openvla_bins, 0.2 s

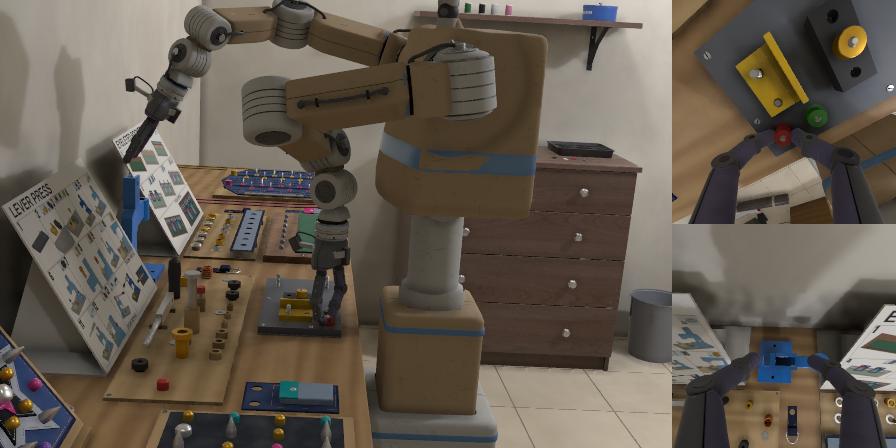R -425 -145 1766, -55 81 20, -1 -24 97, 54, tips 0 -35 145, 0 35 146. L -15 167 1542, -5 97 23, 48 -18 86, 15, tips 0 15 145, 0 -16 146. Base. Camera 562, 5 -97 -24

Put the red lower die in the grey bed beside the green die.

128 131 129 128 128 128 110 128 128 128 128 128 128 128 128 128 128 128 128 0 128 130 129 128 125 130 128 128 128
